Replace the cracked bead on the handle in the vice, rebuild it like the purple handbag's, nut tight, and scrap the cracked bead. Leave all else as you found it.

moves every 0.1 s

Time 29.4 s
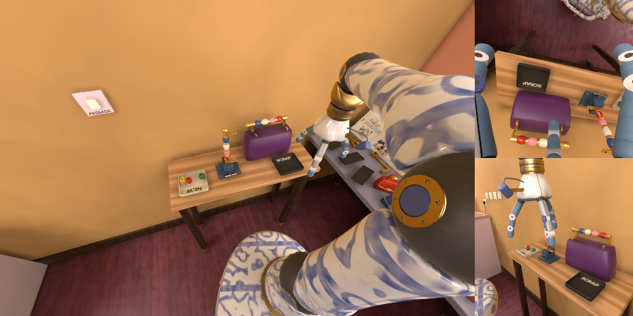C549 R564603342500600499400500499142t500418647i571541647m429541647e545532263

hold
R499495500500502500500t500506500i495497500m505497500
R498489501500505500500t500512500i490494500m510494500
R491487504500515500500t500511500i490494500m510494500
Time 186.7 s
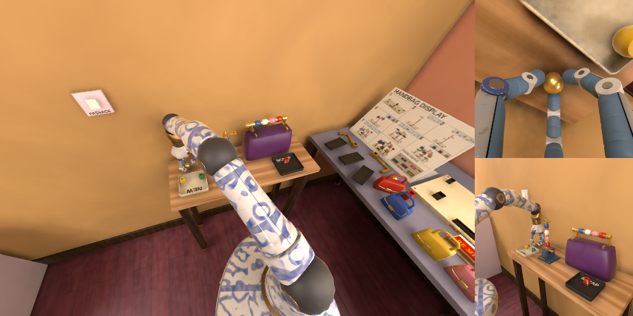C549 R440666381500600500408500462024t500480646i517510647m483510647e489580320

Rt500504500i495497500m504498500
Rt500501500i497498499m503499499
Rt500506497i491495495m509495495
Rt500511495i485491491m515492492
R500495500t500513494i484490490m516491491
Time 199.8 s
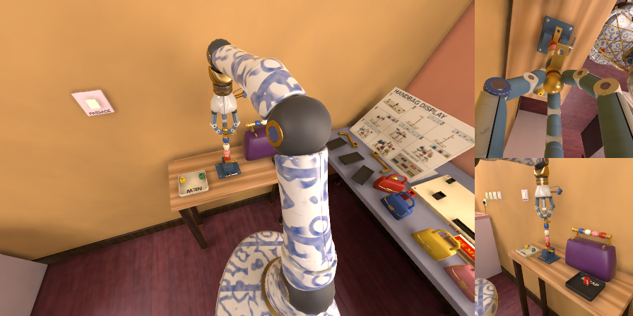C549 R489607377500600500509500400023t500480647i517510647m484510648e524545304

R500501500500522500500t500514494i485492492m516491491
R500500500500541500500t500518492i480489488m521487487
R500500500500550500500
R500500499500552500500t500516492
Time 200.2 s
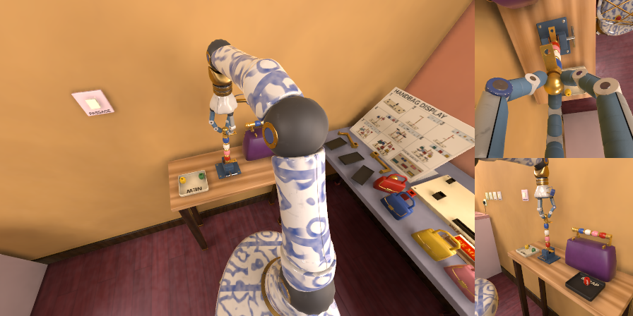C549 R489607378500600500449500414019t500482646i516508646m486510646e523544303

R500500499500552500500
R500500499500552501500
R500500499499553501500
R500500499499552501500
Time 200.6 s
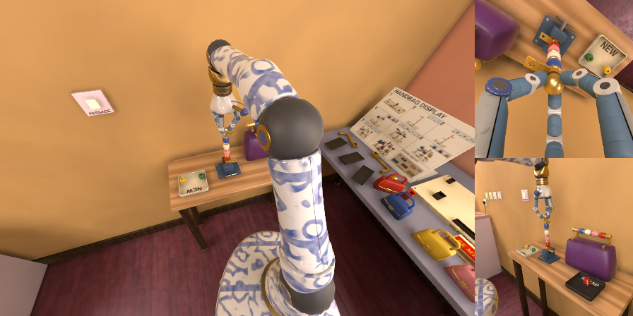C549 R489607377500600500403500477019t500482646i515508646m485510647e521544302

R500500499500552500500
R500500499500551500500m519486487e491500497
R500500499499552501500
R500500499499552501500
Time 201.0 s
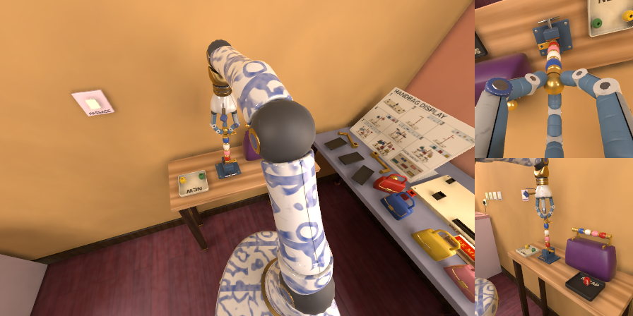C549 R489608377500600500416500554019t500483646i515508646m485510647e518544301

R500500499500552501500
R500500499500552501500
R500500499499552501500i480491488m518485487
R499500499499553500500
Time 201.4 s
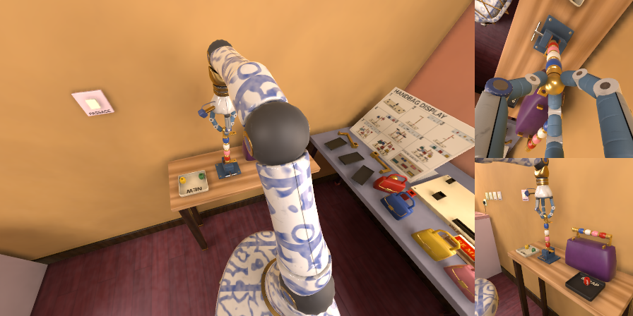C549 R489608377500600500480500598019t500483646i515509646m485510646e515545300

R499500499500552500500
R499500499500552501500
R500499499500552501500e490502497
R500500500499553501500
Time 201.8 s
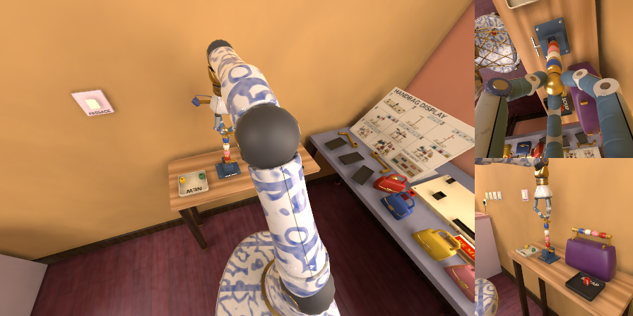C549 R489607377500600500557500582019t500483646i515509646m485510646e512545299

R499500499500552501500
R500500499500552500500
R500500499499553500500
R499500500499552500500
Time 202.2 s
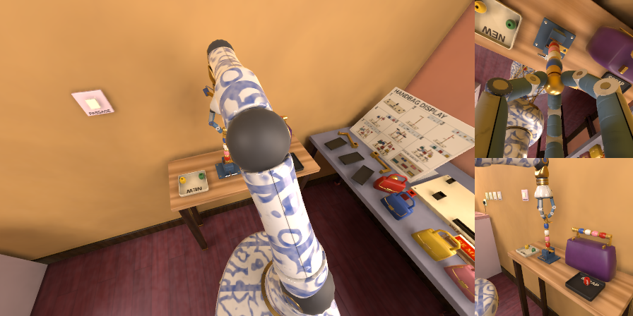C549 R489608377500600500599500516019t500483646i515509646m485510646e508546298

R499500499500551501500
R499500499500552501500
R499500499500553500500
R499500499500552500500m518484488e488504498
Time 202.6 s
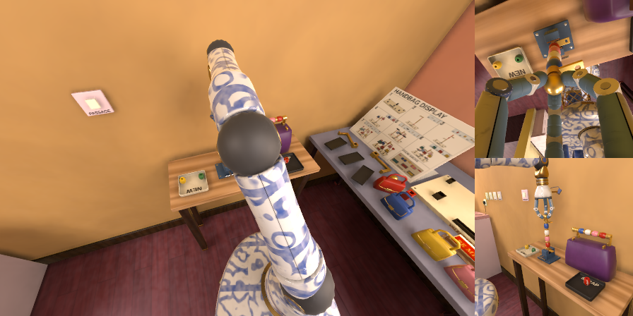C549 R489608378500600500580500440019t500483646i515509646m485510646e505547297

R499500499499552500500
R499500499499549500500
R499500499500529500500
R499500499500510500500
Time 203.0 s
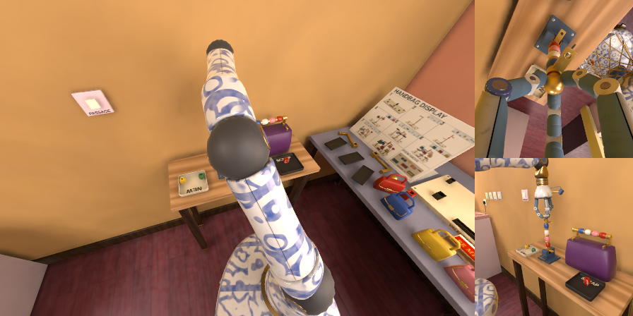C549 R489608378500600500535500406019t500482646i516508646m485509646e501549297

hold
hold
Rt500512495i484493492m513489492
R499500499500498500500t500504499i494498498m505496498
Rt500499500i501500500m499500500
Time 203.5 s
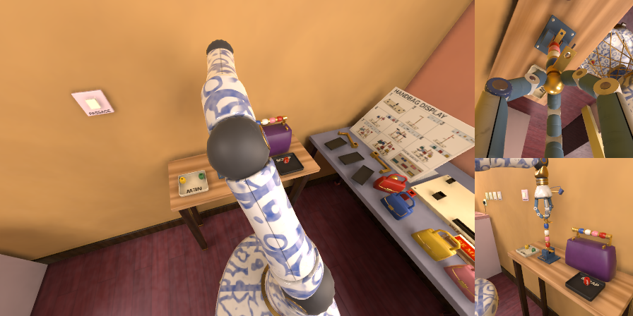C549 R489607377500600500535500406021t500481647i516509646m485509646e501549297

Ri501501500m499501500
Rt500499499i501501499m498501499
R500500500500496500500t500498499i501501499
R500500500500478500500t500496499i502502499m497502500
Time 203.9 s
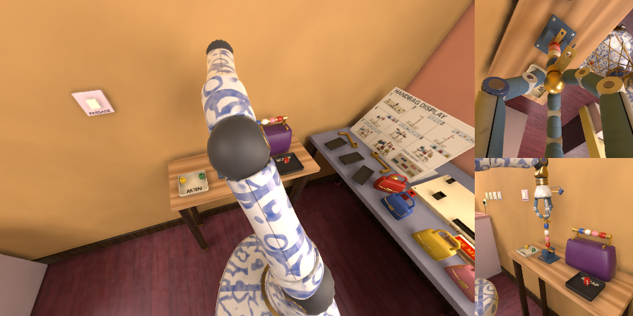C549 R489607377500600500542500409025t500479646i519510646m483510646e501549297

R500500500500459500500i502502500
R501500500500450500500t500498500i502501500
R501499500501448500500m498501500
R500499500501448500500
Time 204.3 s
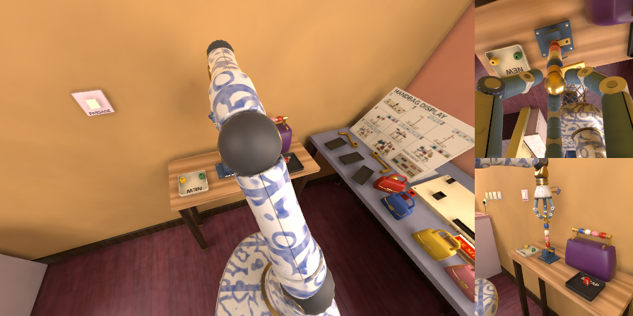C549 R489608377500600500593500463031t500476646i521512646m481512646e505547297

R500499500500448500500
R500500500500447499500t500500501i500500501m499500501
R501500500501447499500
R501500500501448500500
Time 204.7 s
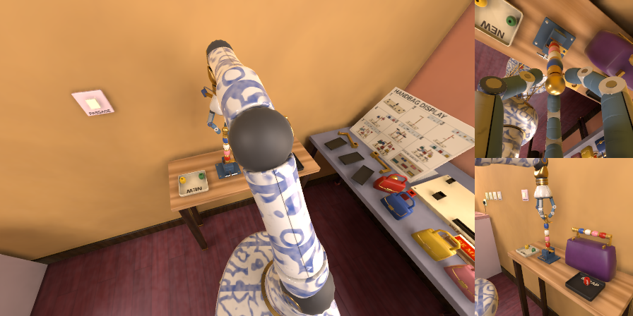C549 R489607377500600501591500541032t500476647i521512647m479512647e509546298

R501500500500448500500e504499502
R500500500500447500500
R499499500500448499500
R500499500500448499500
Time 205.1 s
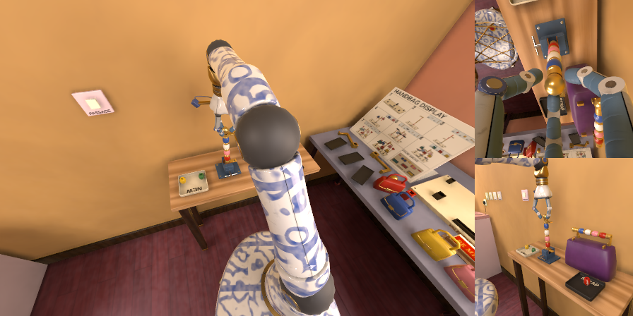C549 R489607377500600500533500594032t500476647i521512647m479512647e512545299

R500500500500448500500
R501500500500448500500
R501500500500448500500
R500500500500448500500
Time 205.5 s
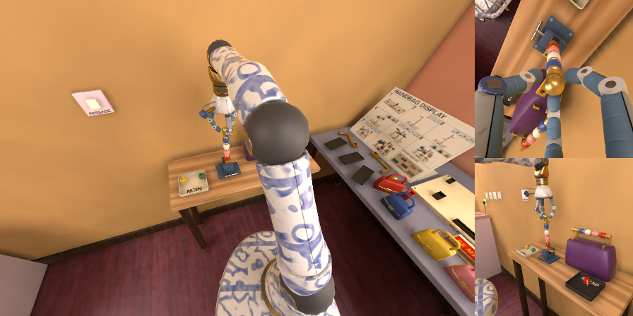C549 R489608377500600500464500593032t500476647i521512647m479512647e515545300

R500500500501448499500
R500499500501447499500
R500499500500448500500
R500500500500448500500
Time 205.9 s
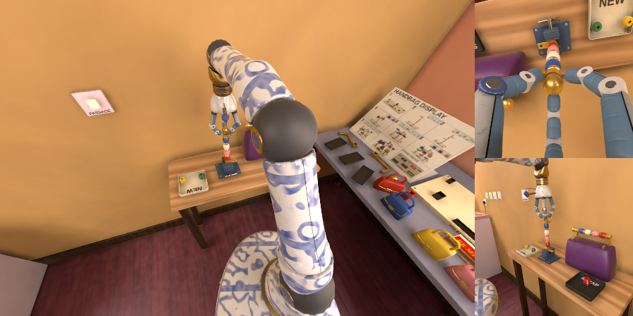C549 R489607377500600500404500529032t500476647i521512647m479512647e518544301

R500500500500448499500
R500500500501448499500
R500500500500447500500
R501499500500447500500
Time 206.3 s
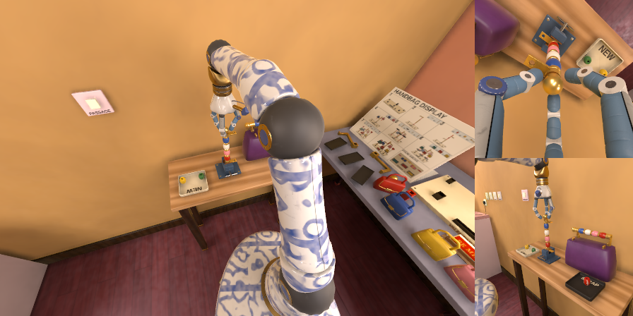C549 R489607377500600500413500451032t500476647i521512647m479512647e521544302

R500500500501448500500e502500501
R500500500501448499500
R500500500500449499500
R501500500500448499500
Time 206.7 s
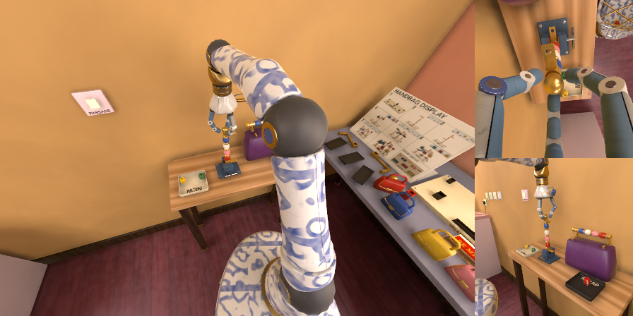C549 R489607378500600500474500403032t500476647i521512647m479512647e523544303

R501500500500451500500
R500499499500470500500
R500500500
hold
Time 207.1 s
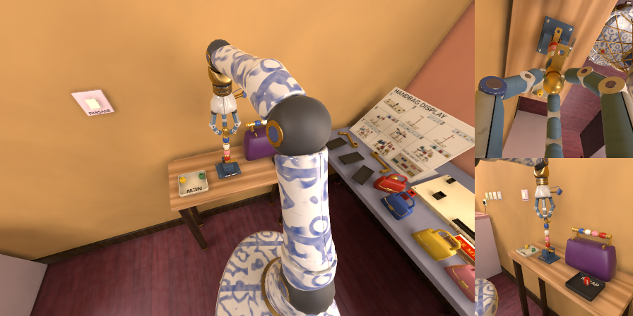C549 R489607377500600500511500401032t500476647i521512647m479512647e524545304

hold
Rt500504500i497498500m503498500
R500500500500501500500t500506500i495497500m505497500
Rt500506500i495497500m505497500
Rt500506500i495497500m505497500
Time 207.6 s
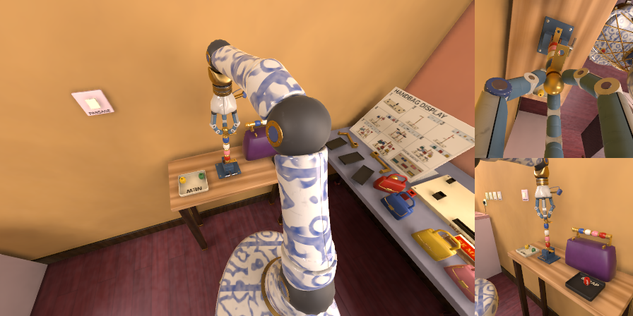C549 R489607378500600500510500400023t500481647i517510647m483510647e524545304

Rt500502499i498499499m502499499
R501500500500504500500t500508496i491495495m509495495
R501500500500522500500t500514493i483491490m517490490
R500499500500541501500t500518491i479488487m521488487
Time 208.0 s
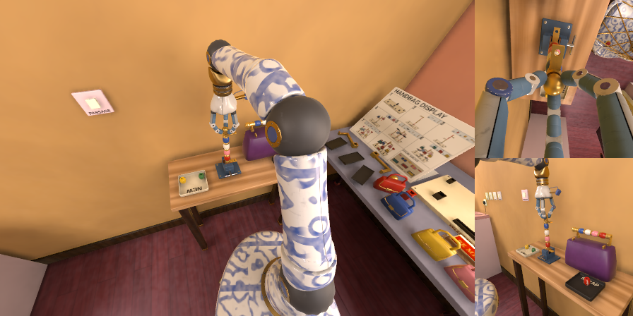C549 R489608378500600500486500401020t500482647i516509646m484509647e524545304

R500499499500550501500
R500499499500552500500t500516492
R500499500500553500500
R500499500500552501500
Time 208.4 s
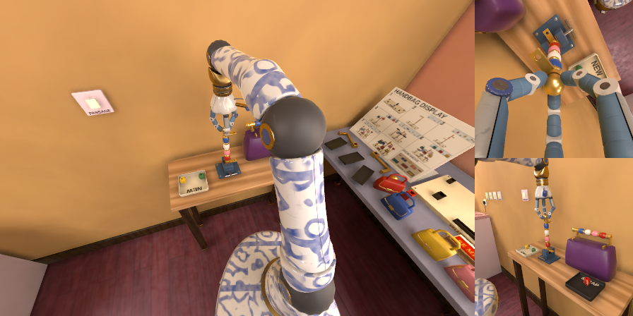C549 R489608378500600500426500433020t500482647i515509646m485509646e522544302

R500499500500552501500
R500499500499553501500
R500499500499553501500
R500499500500552500500e491500496
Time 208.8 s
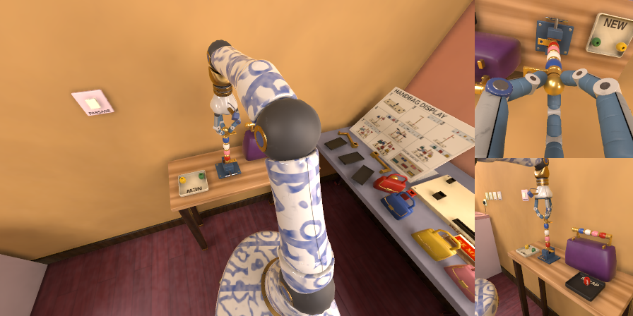C549 R489608378500600500401500516020t500483646i516509646m485509646e520544302

R500499500500552500500
R500499500500552501500
R500499500500552501500
R500499500499552501500
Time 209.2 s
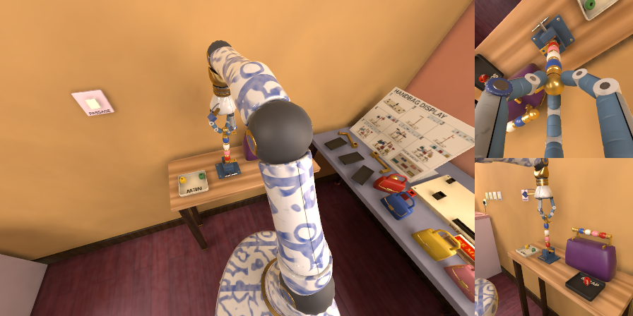C549 R489608378500600500435500576020t500482646i515509646m485509646e516544300

R500499500499553501500
R500499500500553500500
R500499500500552500500
R500499500500552501500
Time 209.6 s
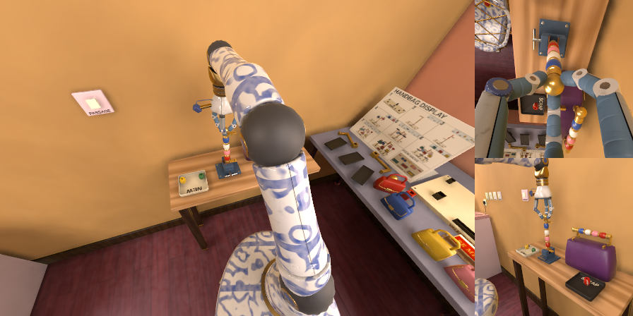C549 R489608378500600500520500598020t500482646i515509646m485509646e514545300

R500499500500552501500e490501497
R500499500500553500500m519487488
R500499500500552500500
R500499499500552501500
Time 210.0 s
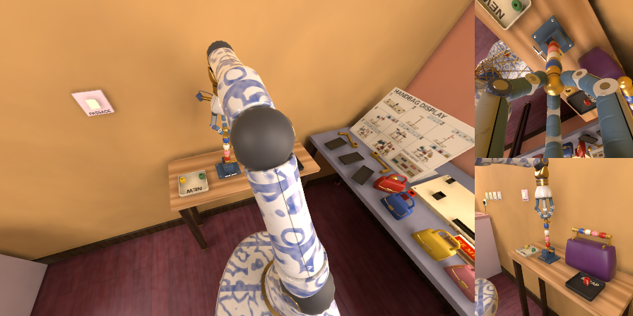C549 R489608378500600500585500553020t500482646i515509646m484509646e510546298

R500499499499552501500
R500499500499552500500
R500499500500553500500
R499499499500552500500
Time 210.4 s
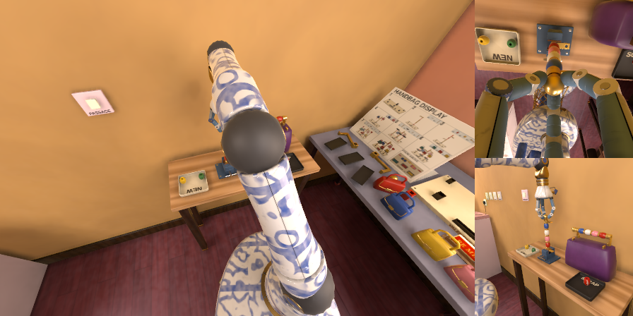C549 R489608378500600500599500485020t500482646i515509646m484509646e507547298

R499499499500551500500
R500499499500552501500e489504497
R500499499500553501500
R499499499499549500500
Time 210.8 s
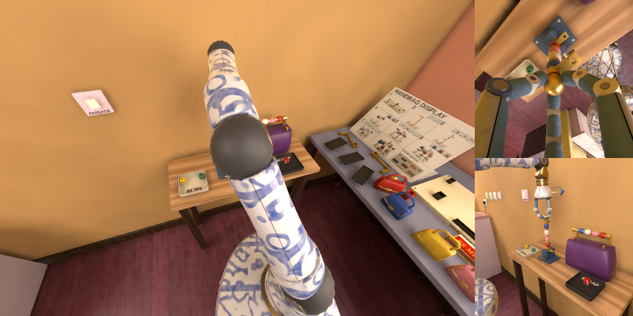C549 R489608378500600500551500414020t500482647i516509646m485509646e502548297

R499499499499530500500
R499499499500510500500
hold
hold
Rt500508496i490494495m510493495
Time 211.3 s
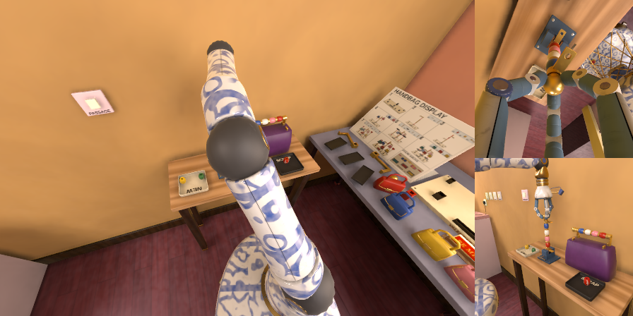C549 R489608378500600500535500406020t500482647i516509646m485509646e501549297

R499499499500498500500t500501500i499500500m501500500
Rt500499500i501500500m499500500
Rt500499500i501501500m499501500
R500500500t500498499i501501499m498501499
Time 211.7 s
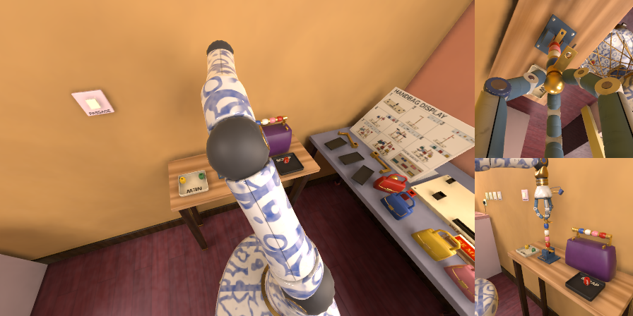C549 R489608377500600500536500407024t500480647i518510647m484509647e501549297

R500500500500496500500t500498499i501501499m497501499
R500500500500478500500t500496500i503502500m496502500
R501500500500459500500i503503499
R501499500500451500500i502502500
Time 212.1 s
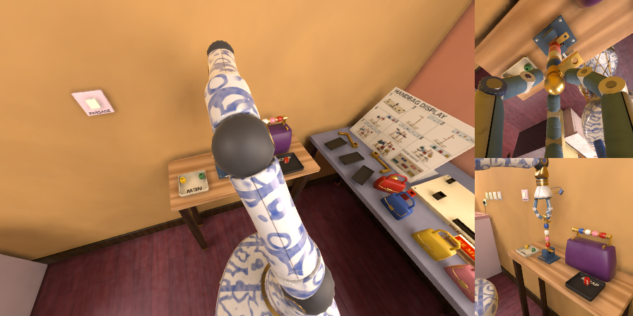C549 R489608377500600500571500430031t500476647i521512646m480511646e503548297

R500499500501448499500i501501500m499501500
R500500500501448499500
R500500500500447500500
R501499500500447500500
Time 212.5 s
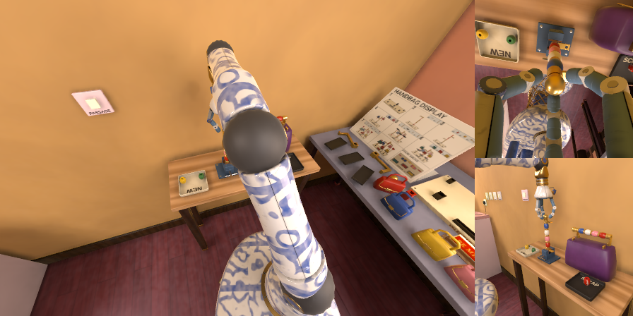C549 R489608377500600500600500503033t500476647i522513646m479512646e507547298

R501499500500449500500
R500500500500448500500
R500500500501448500500
R500500500501448500500
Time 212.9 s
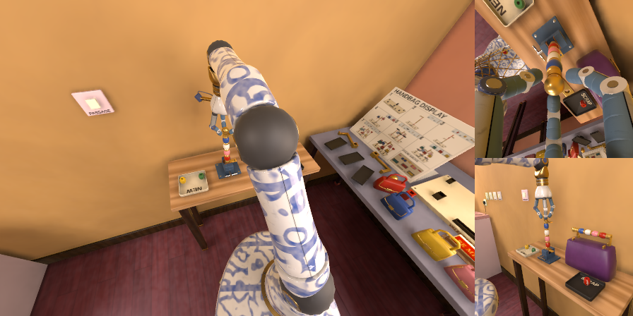C549 R489608377500600500567500574033t500476647i522513646m479512646e511545299

R501499500500448499500e504499502
R500499500500448499500
R500500500500448500500
R501500500500447500500
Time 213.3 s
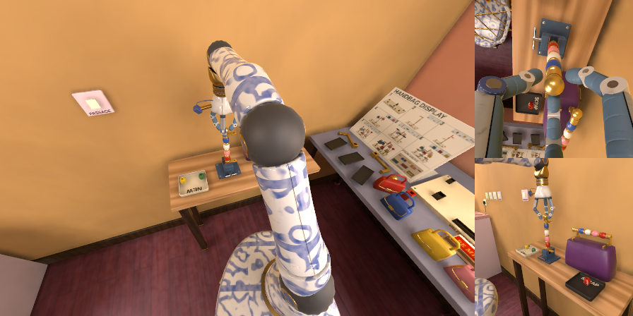C549 R489608378500600500493500600033t500476647i522513646m479512646e514545300

R501500500500448499500
R500500500500448499500
R500500500500448500500
R500500500500448500500
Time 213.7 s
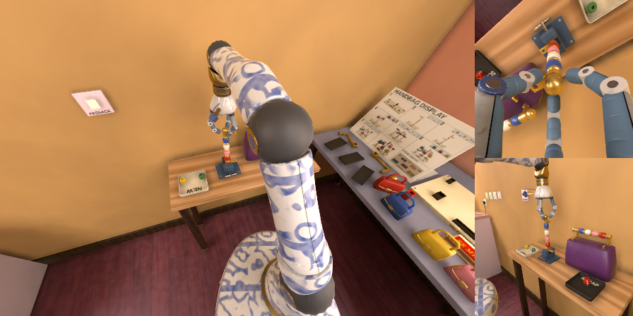C549 R489608378500600500424500565033t500476647i522513646m479512646e517545301

R500500500501447500500
R500499500501448500500
R500499500500448499500
R500500500500447499500
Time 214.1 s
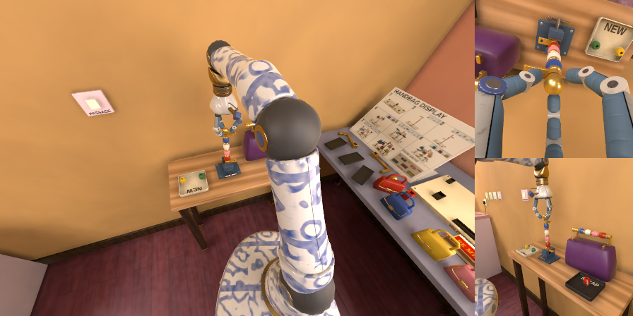C549 R489608378500600500401500489033t500476647i522513646m479512646e520544302

R500500500500448500500e503500501
R501499500500449500500
R500500500501448499500
R500500500501448499500
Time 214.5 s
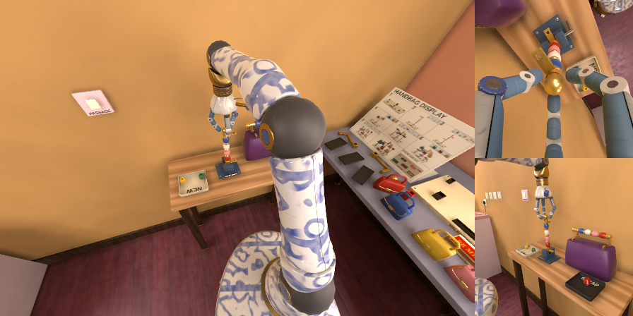C549 R489608378500600500438500421033t500476647i522513646m479512646e522544302

R500500499500448500500
R500500500500448500500
R501500500500452500500
R500500500500469500500
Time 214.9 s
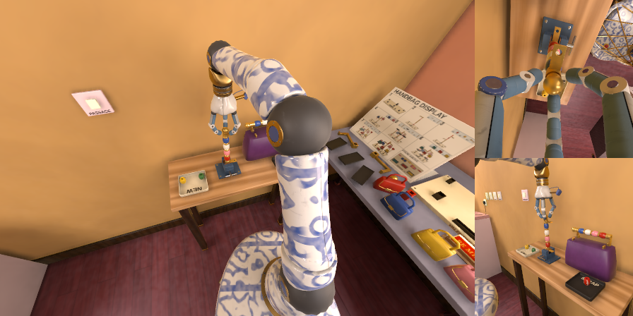C549 R489608377500600500507500400033t500476647i522513646m479512646e525545304

hold
hold
hold
Rt500506500i496498500m504498500
R500499499500501500500
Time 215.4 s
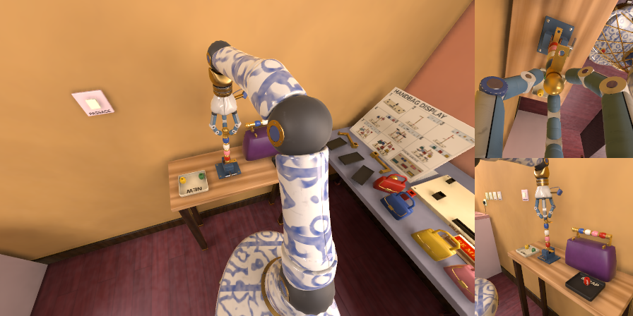C549 R489608378500600500510500401029t500479647i520512647m481511646e525545304

Rt500506500i496498500m504498500
Rt500501499i496497500m504498500
Ri496497500m504498500
R500500500500504500500t500500499i496497500m500499500
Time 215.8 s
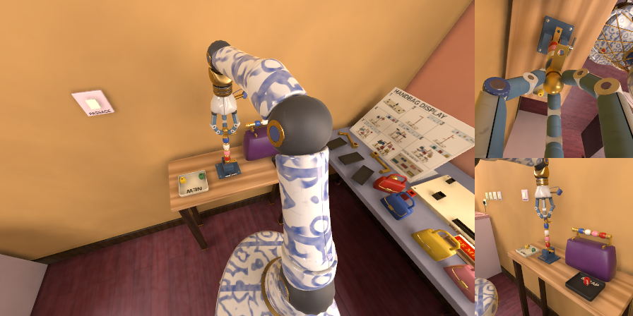C549 R489608377500600500509500400023t500480647i517509647m484510647e525545304

R500500500500522500500t500505498i496498498m504498498
R500500500500541500500t500511496i489494494m511493494
R500500500500550500500t500516493i483491489m518489489
R500499500500552501500t500517492i480490488m520488488
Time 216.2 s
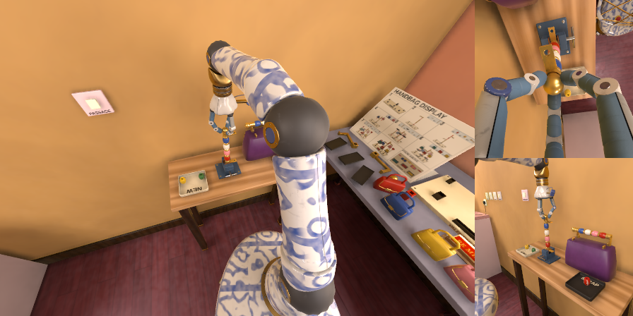C549 R489608377500600500450500413019t500482646i515508646m485509646e523544303

R500499500500553501500m519488488
R500499500500553500500t500515493
R500499499499553500500e491501497
R500499499499552501500
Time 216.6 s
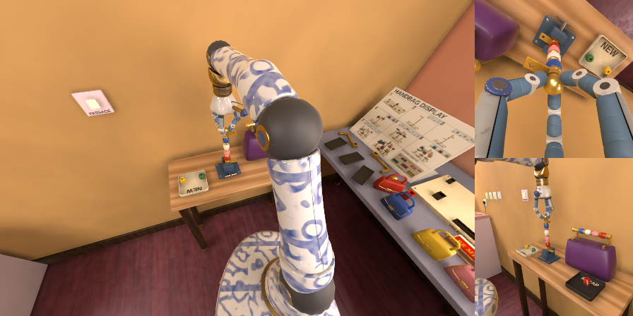C549 R489608377500600500403500476019t500482646i515508646m485509646e520544302

R500499500500552501500
R500499499500552501500
R500499499500552500500
R500499500499552500500
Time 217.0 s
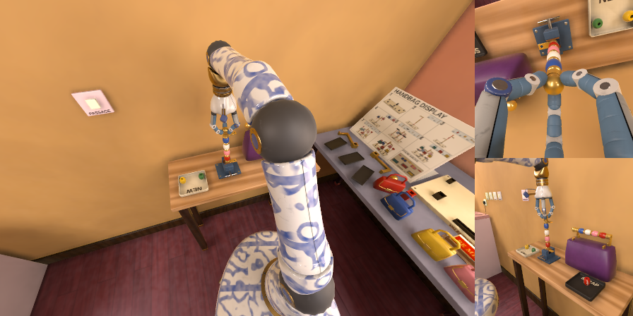C549 R489608377500600500415500553019t500483646i515509646m485509646e518544301

R500499500499553501500
R500499499500553501500
R500499499500552501500
R500499499500551501500e491501497
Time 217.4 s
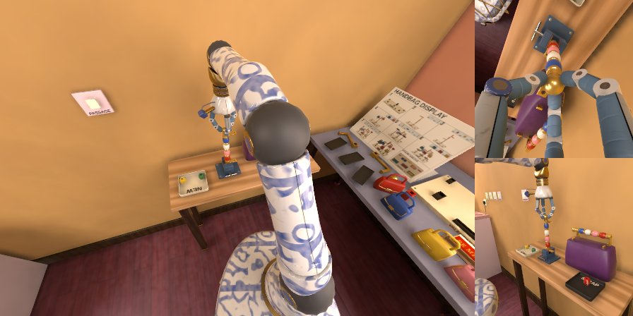C549 R489608377500600500480500598019t500483646i515509646m485510646e516545300

R500499499500553500500i480491488m518486488
R500499499500553500500
R500499499500553501500
R500499499500552501500
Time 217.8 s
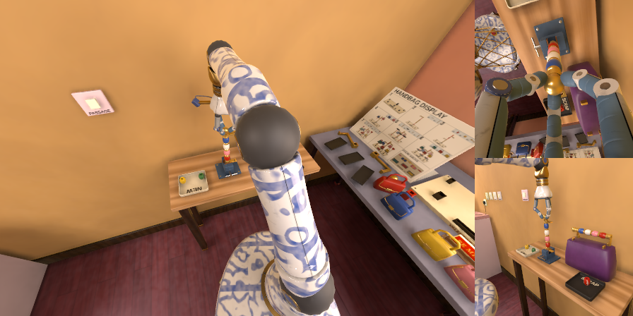C549 R489608377500600500548500588019t500483646i515509646m485509646e512545299

R500499499500552501500
R500499499499553501500
R500499499499552500500
R500500499500551500500
